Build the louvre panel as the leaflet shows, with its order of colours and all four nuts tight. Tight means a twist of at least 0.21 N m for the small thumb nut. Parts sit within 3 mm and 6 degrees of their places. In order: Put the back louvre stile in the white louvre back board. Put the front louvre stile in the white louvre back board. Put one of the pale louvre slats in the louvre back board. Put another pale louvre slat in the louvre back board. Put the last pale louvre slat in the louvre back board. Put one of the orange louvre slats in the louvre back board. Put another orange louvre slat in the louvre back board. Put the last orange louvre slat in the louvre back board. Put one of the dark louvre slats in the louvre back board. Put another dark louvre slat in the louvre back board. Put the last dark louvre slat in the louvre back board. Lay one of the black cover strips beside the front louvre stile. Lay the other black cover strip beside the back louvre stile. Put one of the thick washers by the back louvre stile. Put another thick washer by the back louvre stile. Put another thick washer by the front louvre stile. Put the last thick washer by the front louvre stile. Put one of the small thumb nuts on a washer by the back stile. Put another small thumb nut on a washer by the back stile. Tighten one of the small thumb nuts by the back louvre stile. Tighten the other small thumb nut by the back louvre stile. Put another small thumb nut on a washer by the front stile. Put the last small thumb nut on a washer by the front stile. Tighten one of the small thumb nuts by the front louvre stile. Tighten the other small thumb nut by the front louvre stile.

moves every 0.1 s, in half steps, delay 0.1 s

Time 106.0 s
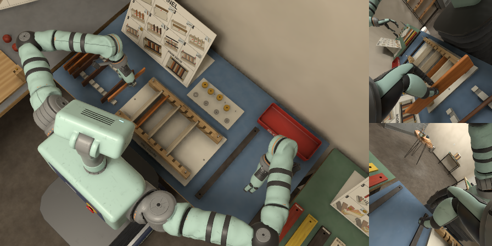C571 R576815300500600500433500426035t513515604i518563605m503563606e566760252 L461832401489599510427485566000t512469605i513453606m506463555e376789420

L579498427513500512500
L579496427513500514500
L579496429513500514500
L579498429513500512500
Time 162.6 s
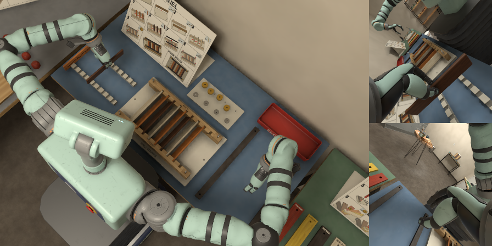C571 R576815300500600500433500426035t513515604i518563605m503563606e566760252 L438832421495600504426494567000t513469605i513452606m506463555e358783409

L583496426507500507500
L583496426507500505500
L581496424507500505500
L581496424507500507500
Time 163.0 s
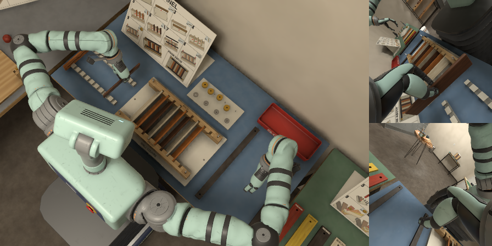C571 R576815300500600500433500426035t513515604i518563605m503563606e566760252 L456832406489599510427485566000t513469605i513452606m506463555e373791418

L581496424507500507500e624530530
L581496424507500507500e629516521
L581496426507500507500e633502512
L581496426507500507500
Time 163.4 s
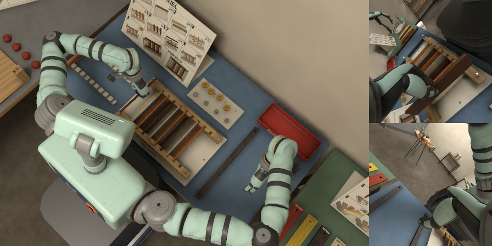C571 R576815300500600500433500426035t513515604i518563605m503563606e566760252 L474832390482597515428476565000t513469605i513452606m506463555e400796425

L581498424507500507500
L579496425507500507500
L579498425507500507500
L579498427507500507500e621490451
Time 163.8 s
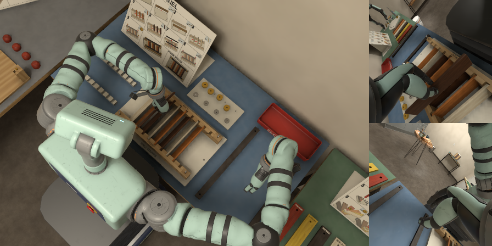C571 R577815300500600500433500426035t513515604i518563605m503563606e566760252 L492832374476595521430468563000t513469605i513452606m506463555e429794423

L579498427507502507500e612490440
L579498425509502506500e606484431
L577496425509500504500e599482423
L577498427507500505500
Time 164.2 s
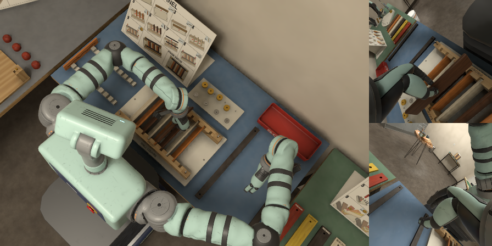C571 R577815300500600500433500426035t513515604i518563605m503563606e566760252 L508832360470592526432460562000t513469605i513452606m506463555e455790410

L577498427507500507500
L573500430507500507500
L556514446507500503500
L538530464504500499500
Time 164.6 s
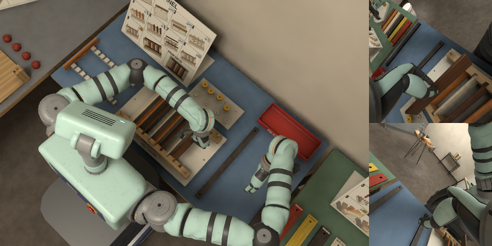C571 R577815300500600500433500426035t513515604i518563605m503563606e566760252 L528832343463587532436451559000t513469605i513452606m506463555e474785390

L519542482502502500500
L503546495
L498542498e499512496
L496532499e502498498
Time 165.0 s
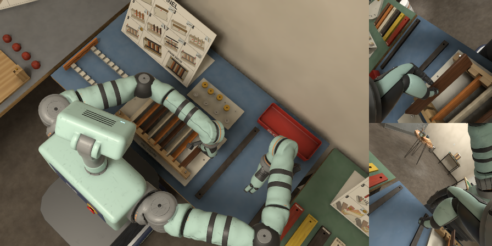C571 R577815300500600500433500426035t513515604i518563605m503563606e566760252 L533841338461586534437449558000t513469605i513452606m506463555e477790381

L498516498500500498500e502498498
L498502498
hold
hold
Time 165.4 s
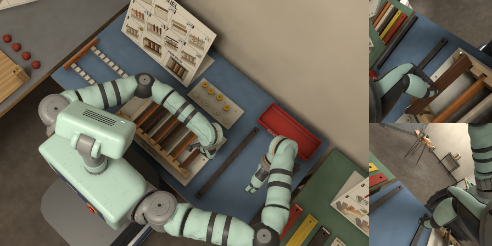C571 R577815300500600501433500426035t513515604i518563605m503563606e566761252 L533846338462586534436449558000t513469605i513452606m506463555e478789381

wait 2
L496498501
L496498503
hold
L496496501
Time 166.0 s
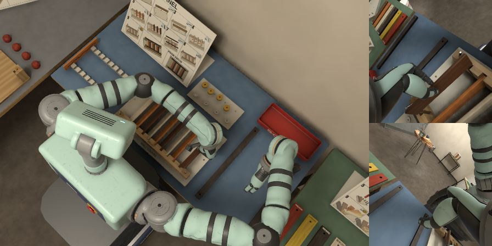C571 R577815300500600501433500426035t513515604i518563605m503563606e566761252 L533846338462586534436449558000t513469605i513452606m506463555e477790382

hold
hold
L496502499504498499500
L494506499506496501500e504490491
L494508501506498501500
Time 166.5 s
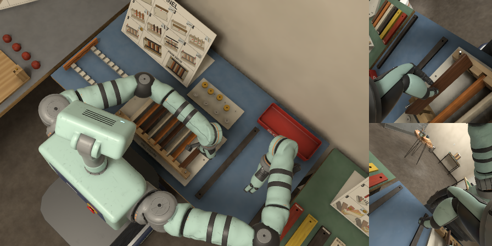C571 R577815300500600500433500426035t513515604i518563605m503563606e566760252 L533847338462586535436449557000t513469605i513452606m506463555e477790382

L496510501e504490491
L496508499e505490493
L496506501e503494495
L495508503e502496500
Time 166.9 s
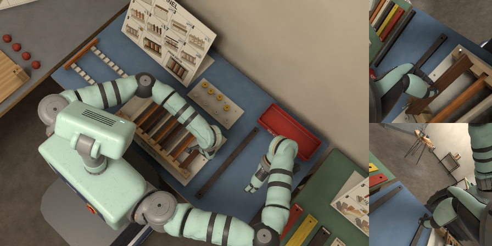C571 R577815300500600501433500426035t513515604i518563605m503563606e566760252 L532849338461585537436447555000t513469605i513452606m506463555e478787380

L493506504e500496502
L493504504
L493504504
L495502503
